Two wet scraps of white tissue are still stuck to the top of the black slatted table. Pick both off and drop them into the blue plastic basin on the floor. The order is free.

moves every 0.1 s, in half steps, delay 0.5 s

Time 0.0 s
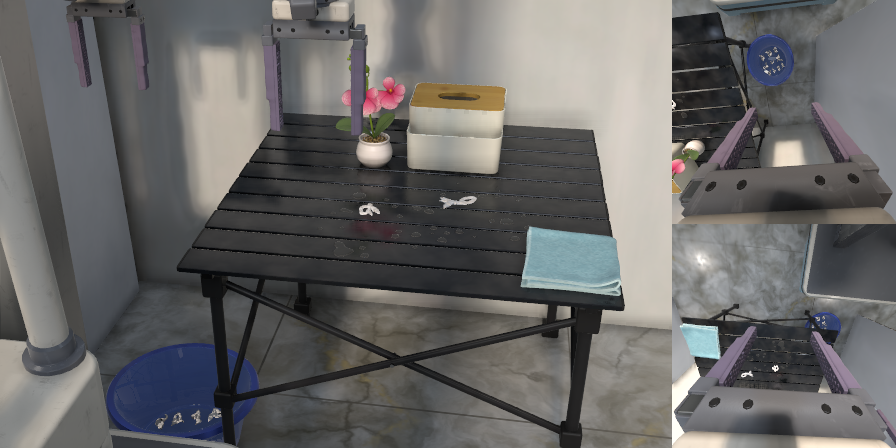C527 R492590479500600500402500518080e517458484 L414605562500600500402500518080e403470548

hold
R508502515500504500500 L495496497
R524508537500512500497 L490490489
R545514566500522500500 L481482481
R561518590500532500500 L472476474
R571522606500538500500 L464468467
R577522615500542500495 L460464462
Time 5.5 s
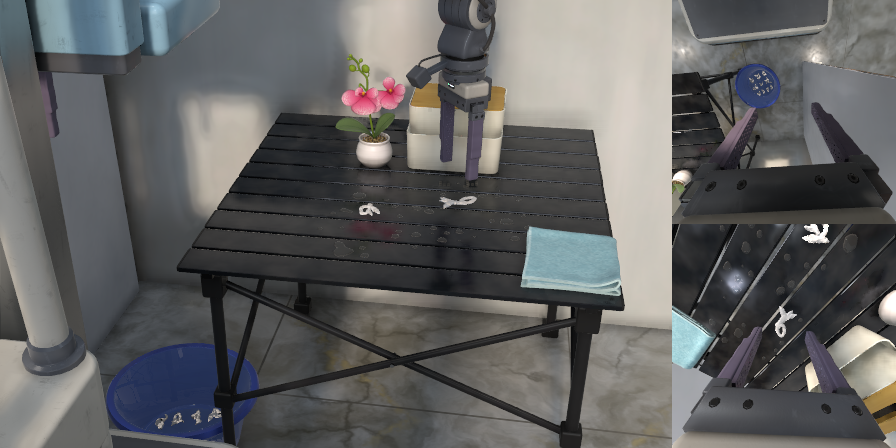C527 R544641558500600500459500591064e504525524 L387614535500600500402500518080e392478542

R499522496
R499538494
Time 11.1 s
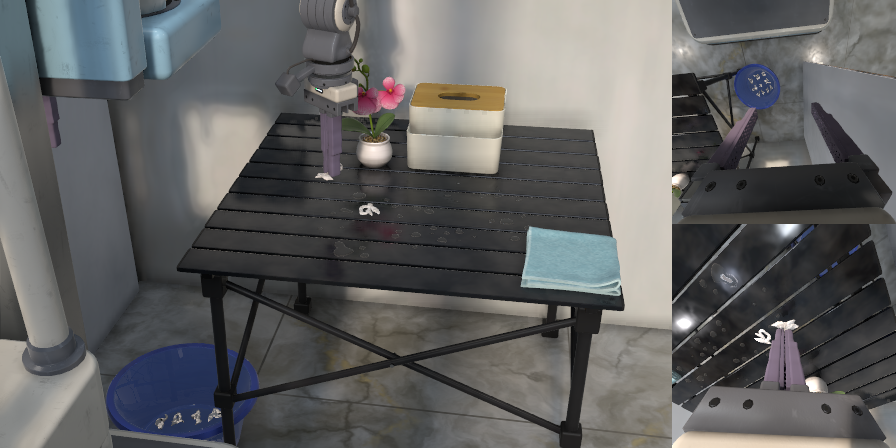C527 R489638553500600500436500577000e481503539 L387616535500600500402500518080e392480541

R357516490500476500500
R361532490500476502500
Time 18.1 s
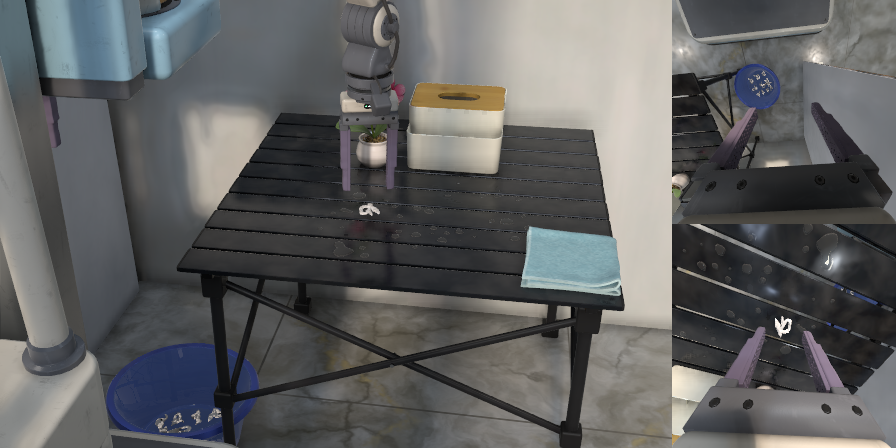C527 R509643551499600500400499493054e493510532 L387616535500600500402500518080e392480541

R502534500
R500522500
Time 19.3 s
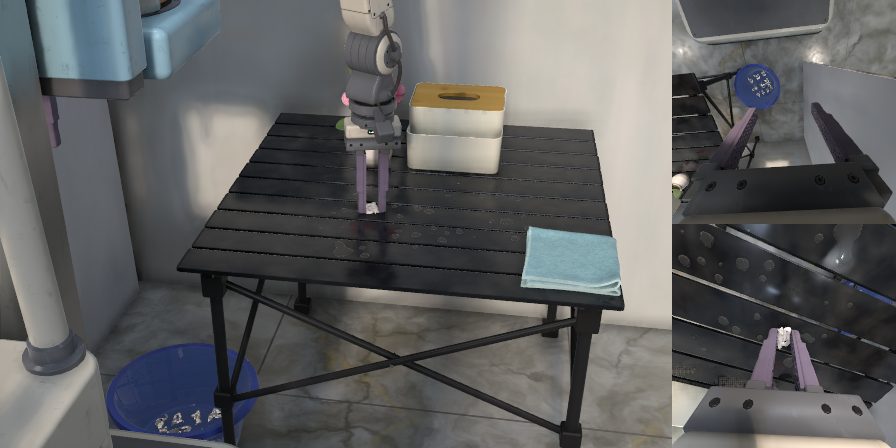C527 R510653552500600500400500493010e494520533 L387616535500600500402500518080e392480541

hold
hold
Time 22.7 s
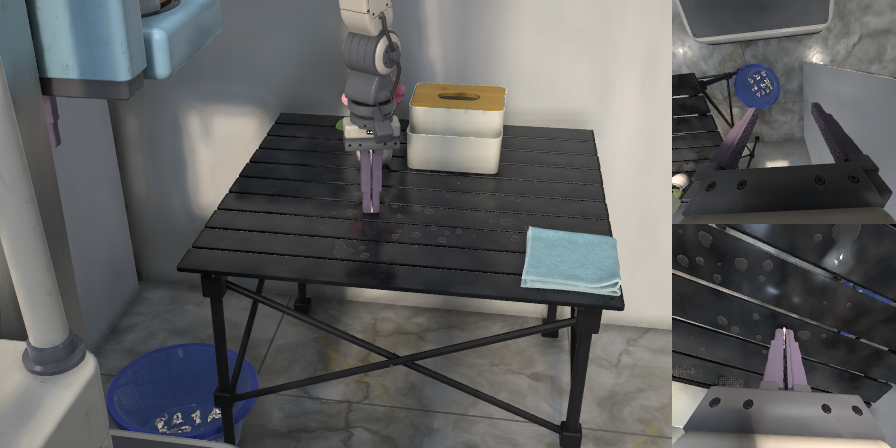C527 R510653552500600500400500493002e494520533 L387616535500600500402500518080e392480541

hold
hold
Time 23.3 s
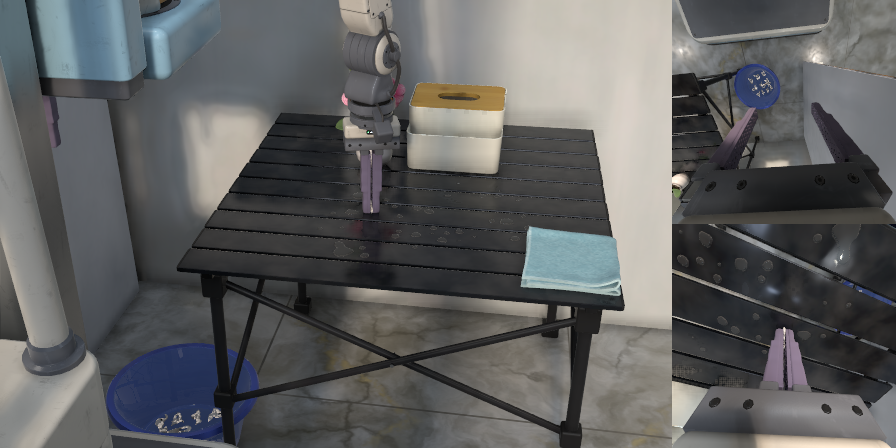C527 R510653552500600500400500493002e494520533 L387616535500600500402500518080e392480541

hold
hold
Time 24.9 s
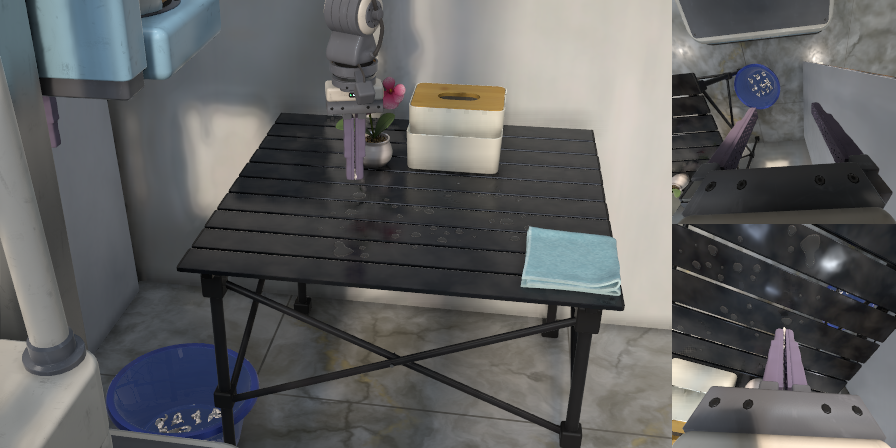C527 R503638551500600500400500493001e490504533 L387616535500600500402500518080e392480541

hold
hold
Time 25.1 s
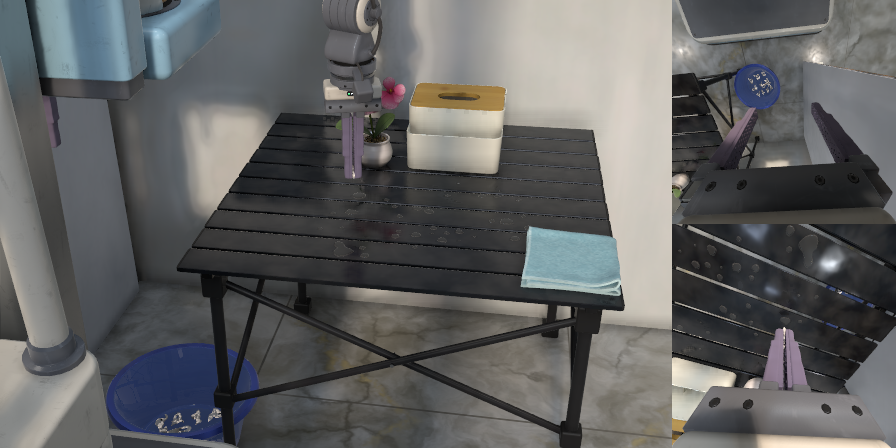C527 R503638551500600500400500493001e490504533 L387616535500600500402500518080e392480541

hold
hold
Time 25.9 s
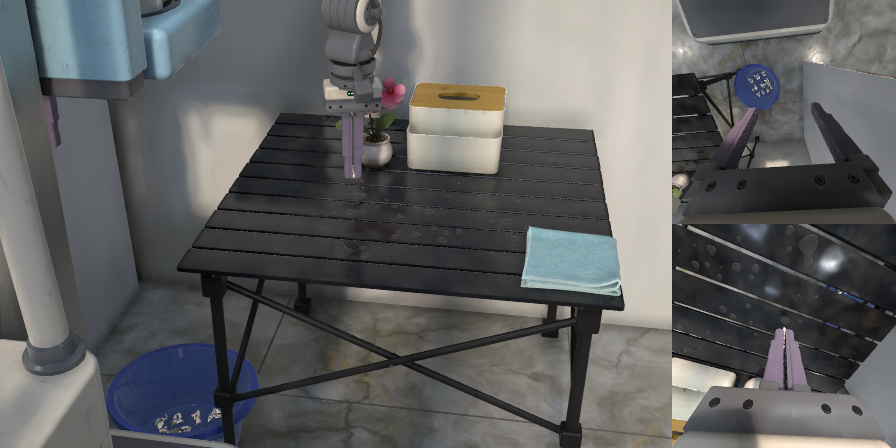C527 R502638551500600500400500493001e489504534 L387616535500600500402500518080e392480541

R353500495
R353500495
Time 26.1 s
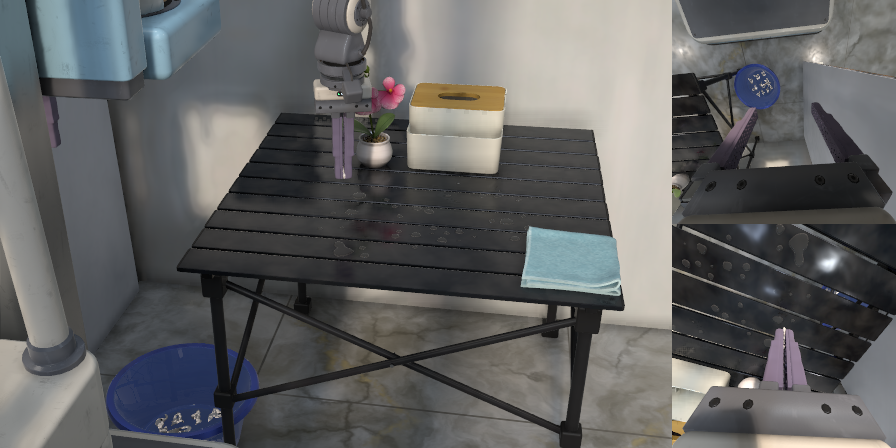C527 R495638551500600500400500493001e485503536 L387616535500600500402500518080e392480541

R354504497
R356514496
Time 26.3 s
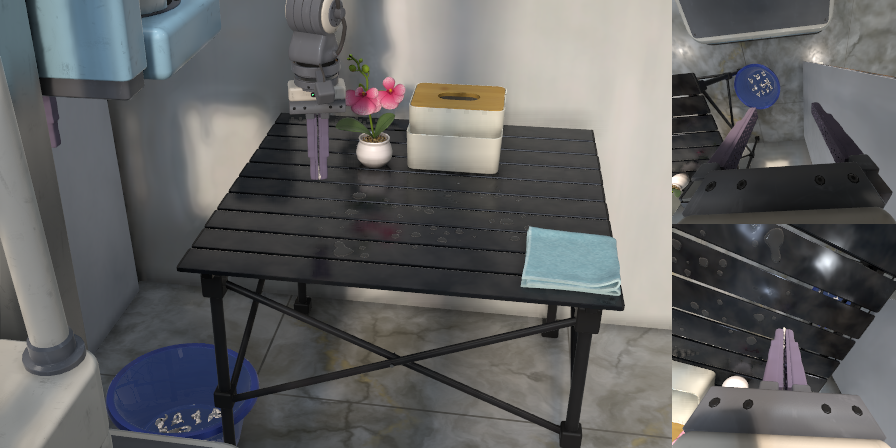C527 R487638551500600500400500493001e482502538 L387616535500600500402500518080e392480541

R357530494
R363546493
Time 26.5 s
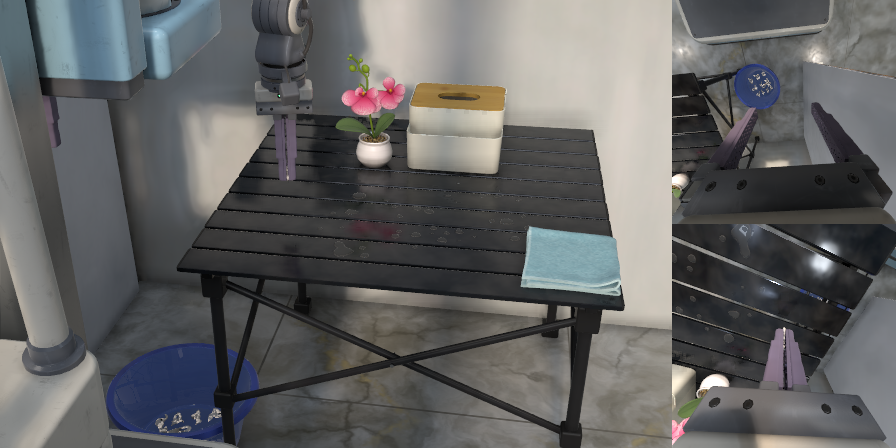C527 R475638550500600500400500492001e474502541 L387616535500600500402500518080e392480541

R374566496
R388586495
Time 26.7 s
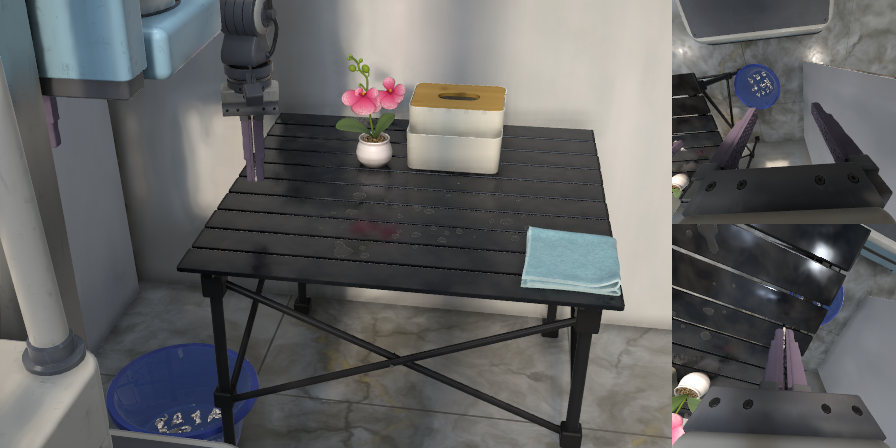C527 R463638550501600500400501493001e464501545 L387616535500600500402500518080e392480541

R408606496
R429622497
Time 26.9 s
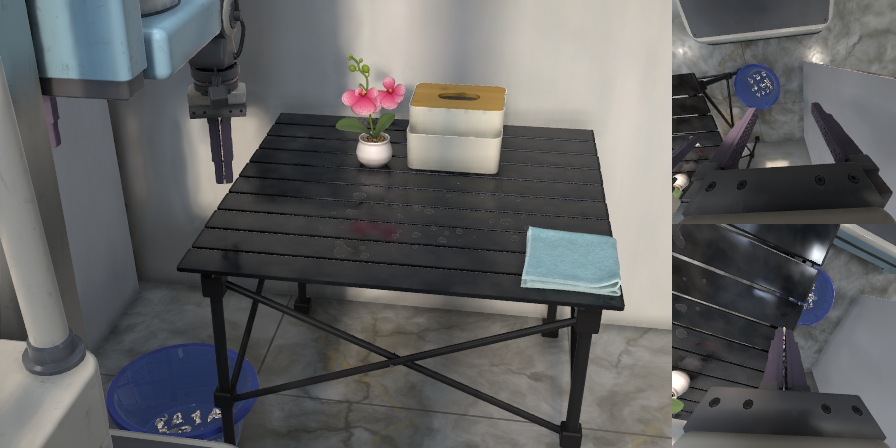C527 R451639549501600500400501493001e454502547 L387616535500600500402500518080e392480541

R449634498
R467640499
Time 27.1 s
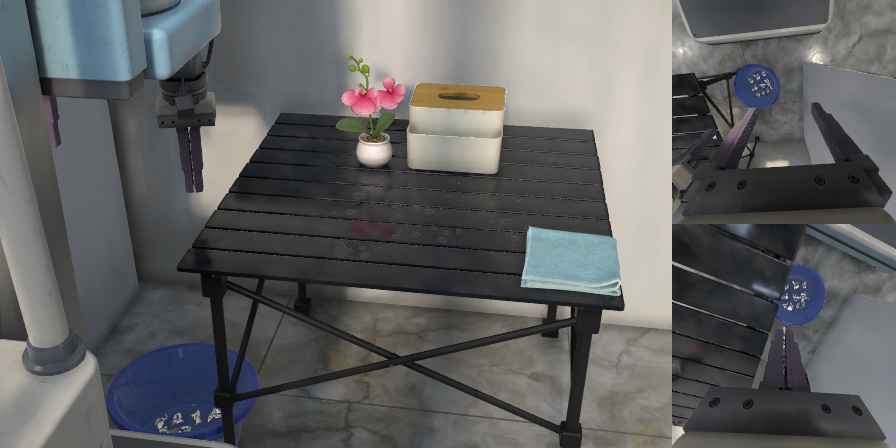C527 R438645549501600500400501493001e437508550 L387616535500600500402500518080e392480541

R482644499
R492646499
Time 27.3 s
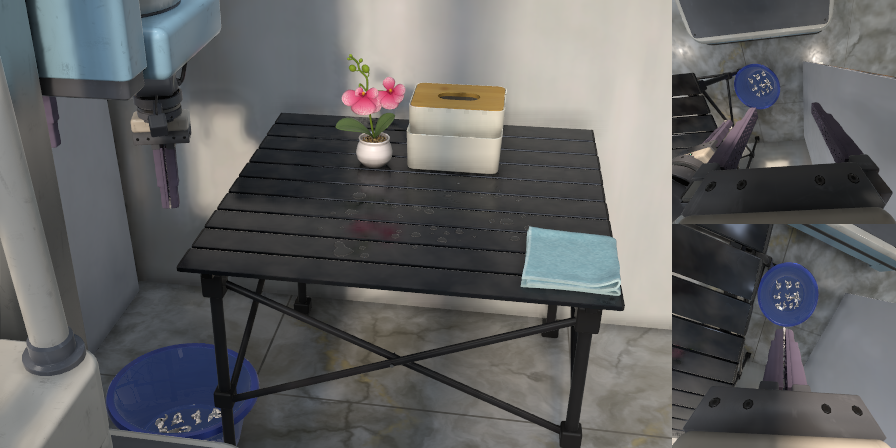C527 R431650548501600500400501493001e432511550 L387616535500600500402500518080e392480541

R498646498
R500642498
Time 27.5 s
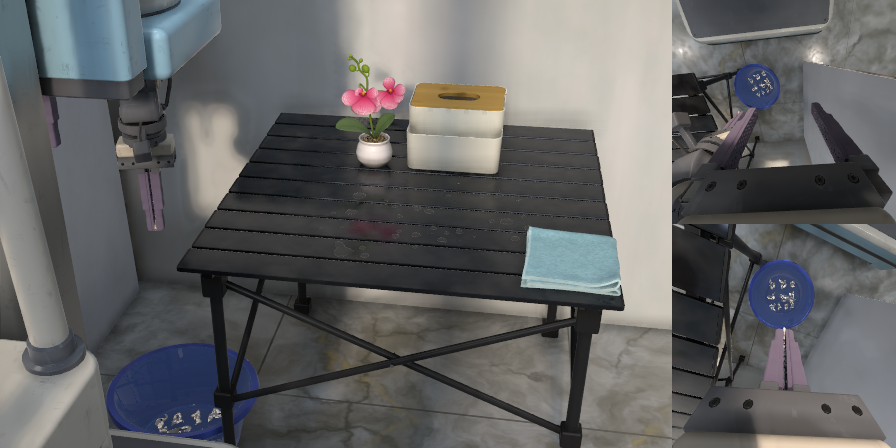C527 R425661548500600500400500493001e426521550 L387616535500600500402500518080e392480541

R502622498
R500596500
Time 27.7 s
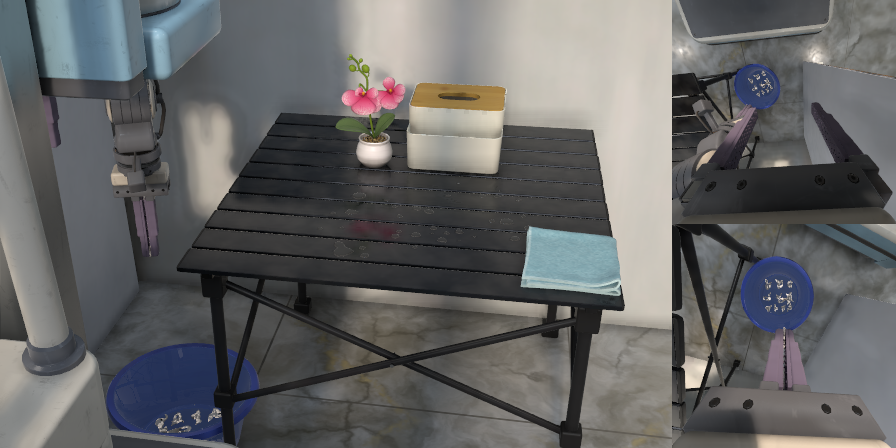C527 R422675548500600500400500493001e422538549 L387616535500600500402500518080e392480541

R500560502
hold
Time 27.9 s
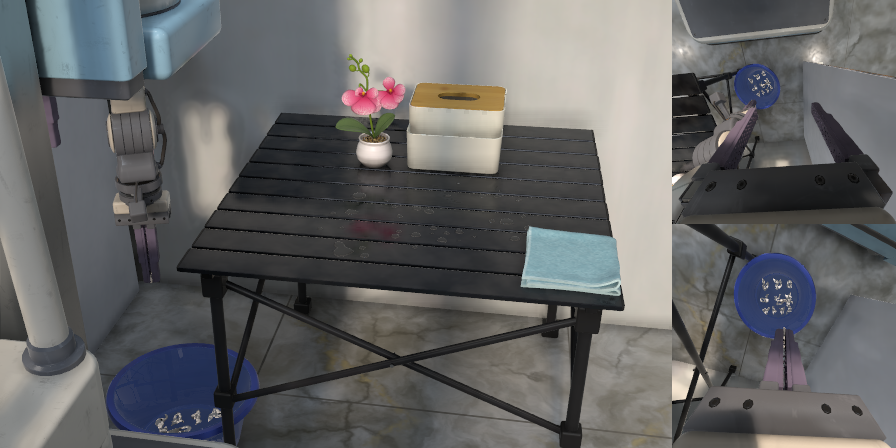C527 R422684548500600500400500493001e422544548 L387616535500600500402500518080e392480541

hold
R500502500
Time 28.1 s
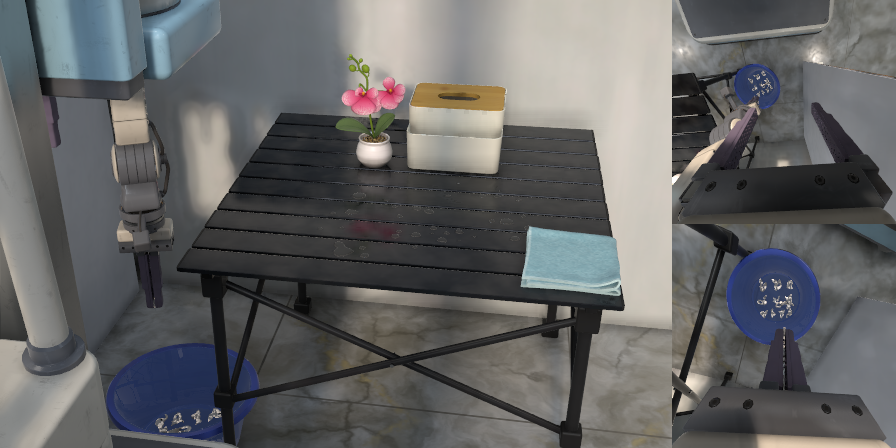C527 R422696548500600500400500493001e423556544 L387616535500600500402500518080e392480541

hold
hold
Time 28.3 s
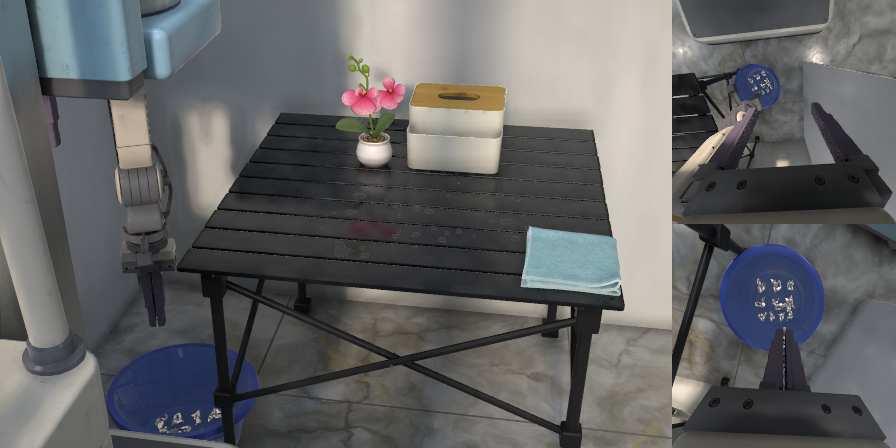C527 R422704548500600500400500493001e424566540 L387616535500600500402500518080e392480541

hold
hold
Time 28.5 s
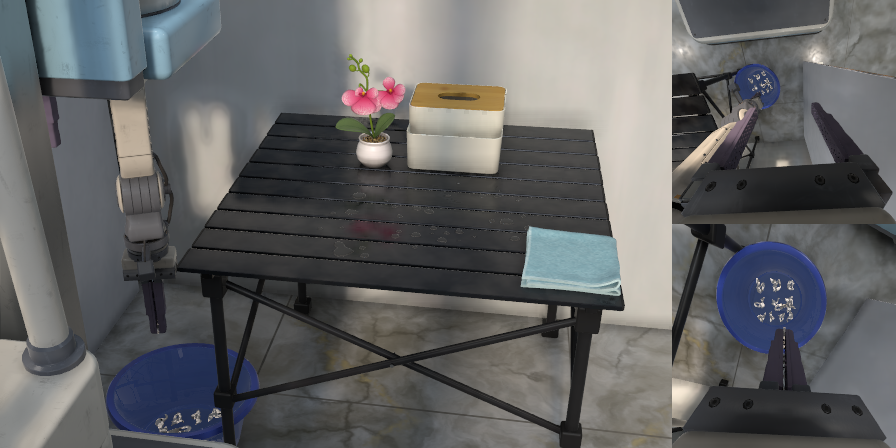C527 R422706548500600500400500492001e425570538 L387616535500600500402500518080e392480541

hold
R500500500500500500540
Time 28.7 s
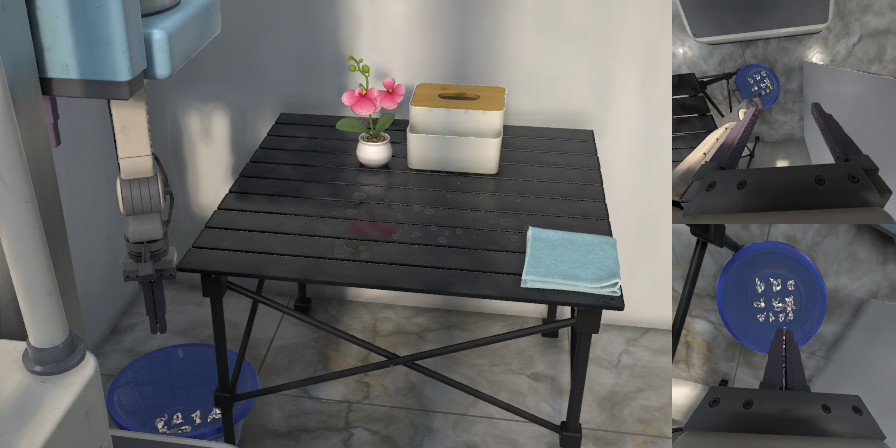C527 R422706548500600500400500493001e425570538 L387616535500600500402500518080e392480541

R500500500500500500540
R500500500500500500536
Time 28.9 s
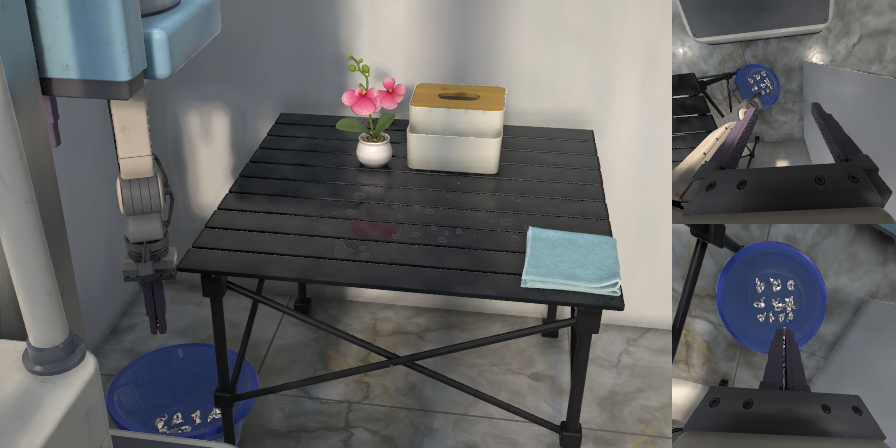C527 R422706548500600500400500493001e425570538 L387616535500600500402500518080e392480541

hold
hold
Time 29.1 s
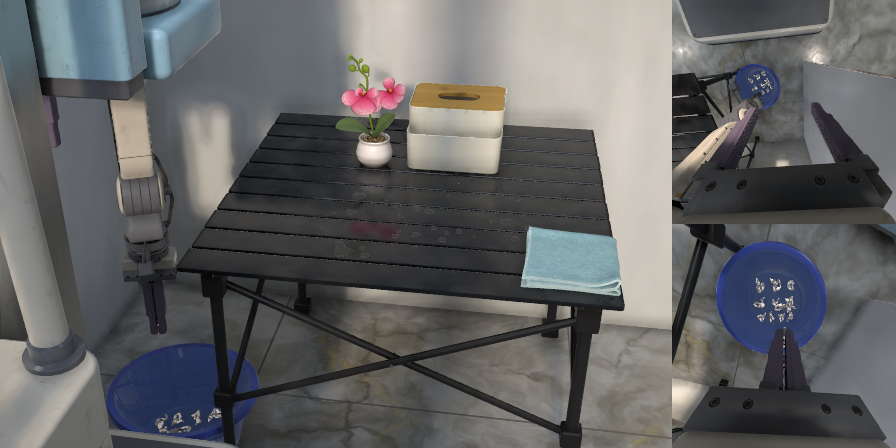C527 R422706548500600500400500493001e425570538 L387616535500600500402500518080e392480541

hold
hold
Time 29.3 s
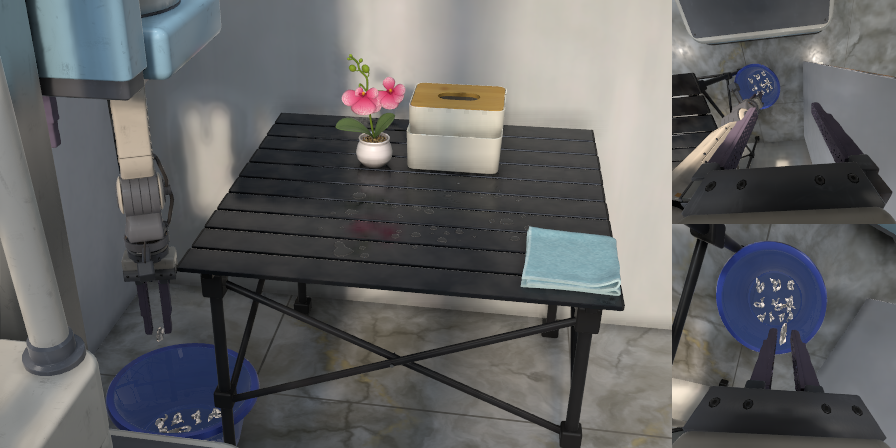C527 R422706548500600500400500493041e425570538 L387616535500600500402500518080e392480541

R500476500
R500450500
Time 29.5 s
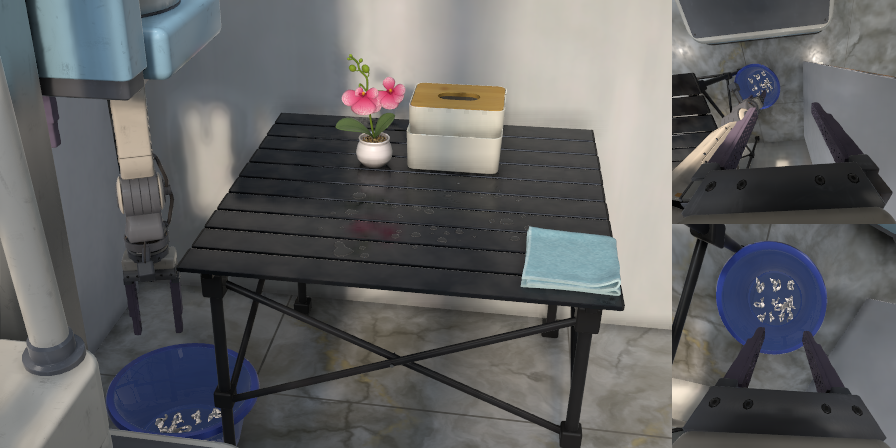C527 R422706548500600500400500493055e425570538 L387616535500600500402500518080e392480541

R500416502
R500392500
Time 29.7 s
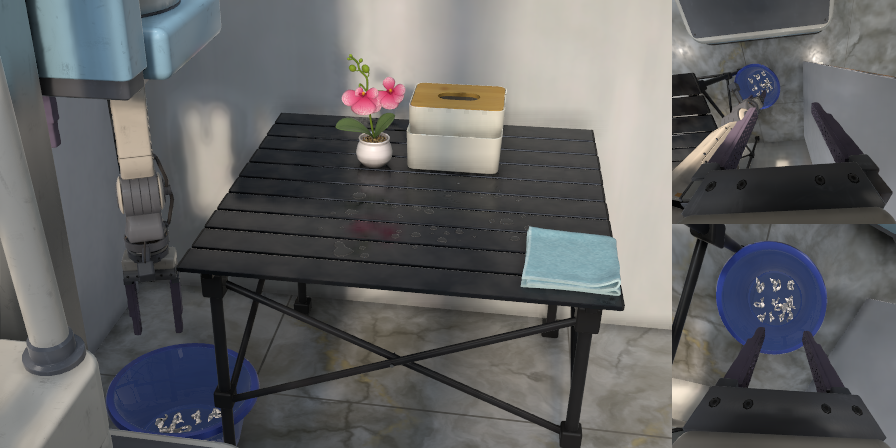C527 R422706548500600500400500493055e425570538 L387616535500600500402500518080e392480541

R500378500
R500376500
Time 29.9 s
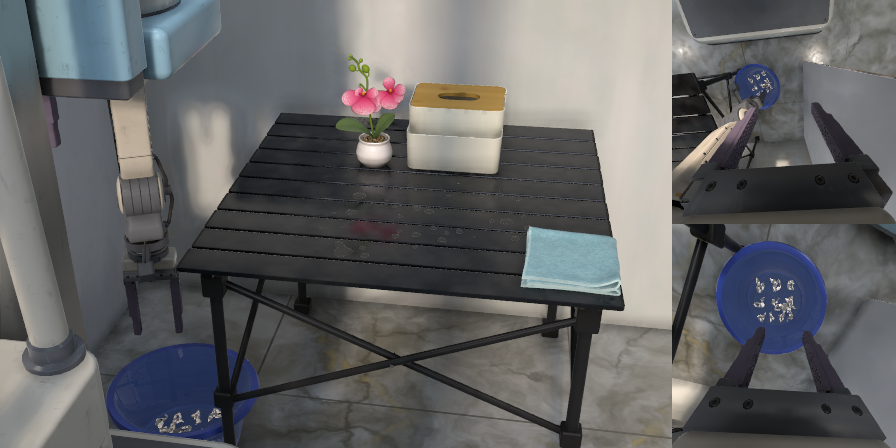C527 R422706548500600500400500493055e425570538 L387616535500600500402500518080e392480541

R500392498
R500414498
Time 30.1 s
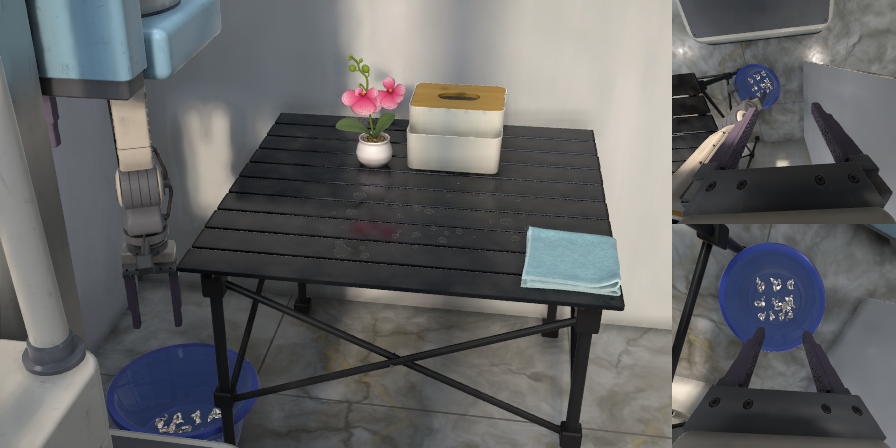C527 R422702548500600500400500493055e424566540 L387616535500600500402500518080e392480541

R500446498
hold
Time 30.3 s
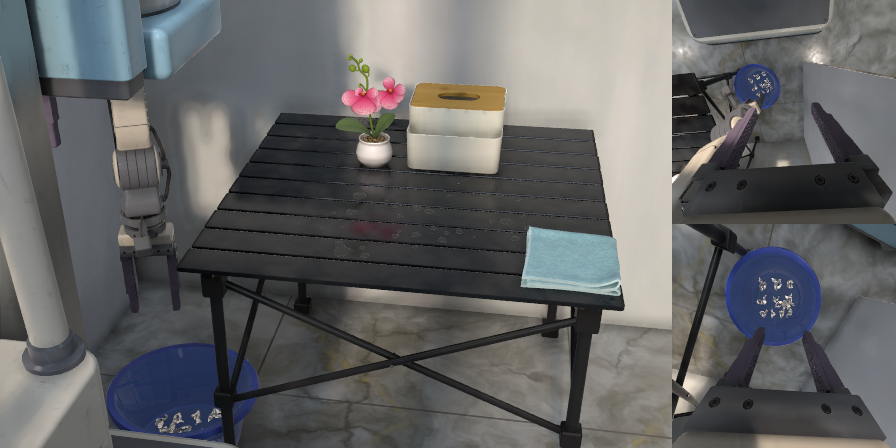C527 R422690548500600500400500493055e423553545 L387616535500600500402500518080e392480541

hold
hold
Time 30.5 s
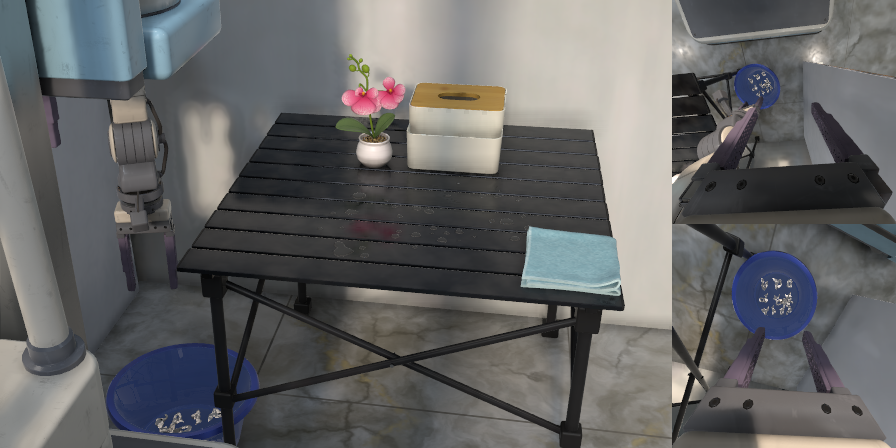C527 R422682548500600501400500493055e422548547 L387616535500600500402500518080e392480541

hold
hold
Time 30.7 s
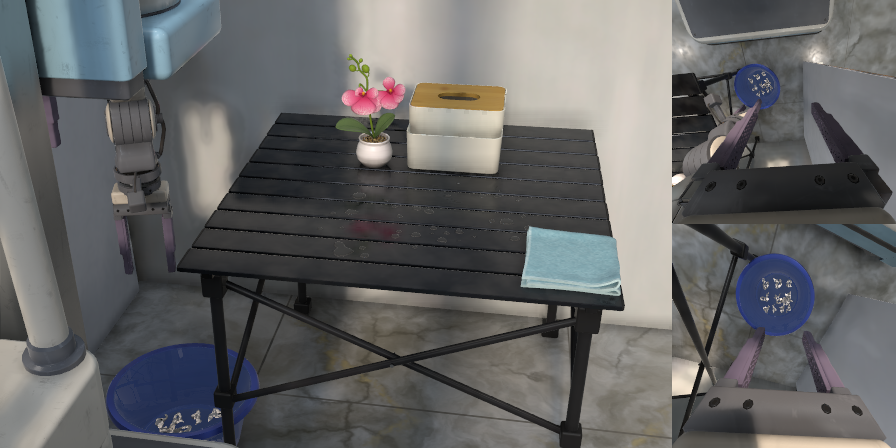C527 R422675548500600500400500493055e422538549 L387616535500600500402500518080e392480541

hold
hold
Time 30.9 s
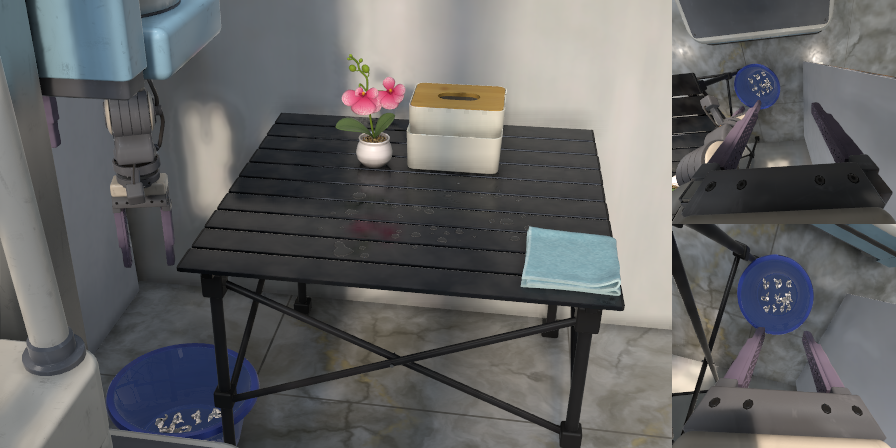C527 R422674548500600500400500493055e422536549 L387616535500600500402500518080e392480541

hold
hold
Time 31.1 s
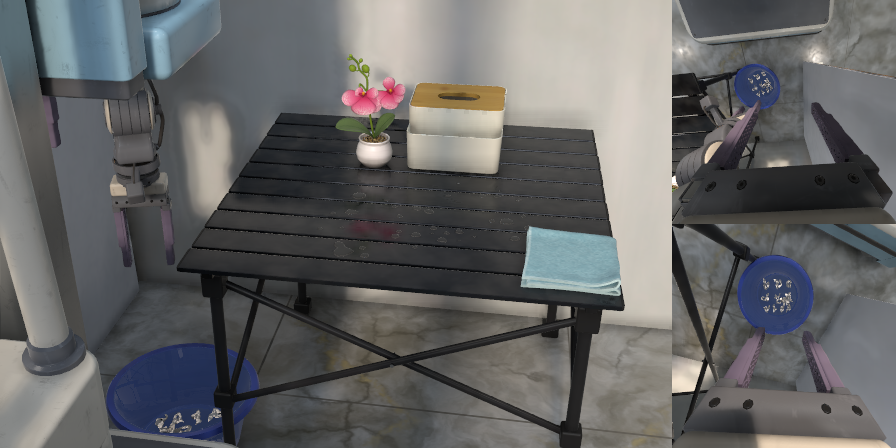C527 R422674548500600500400500493055e422536549 L387616535500600500402500518080e392480541

hold
hold
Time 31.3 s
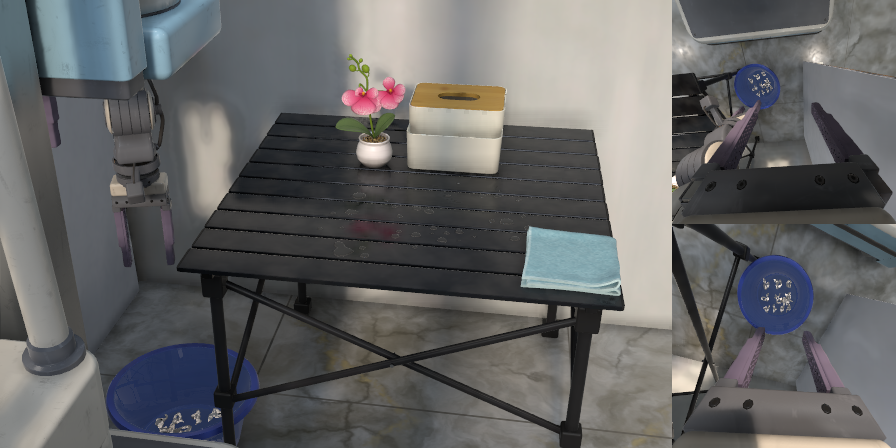C527 R422674548500600500400500493055e422536549 L387616535500600500402500518080e392480541

hold
hold
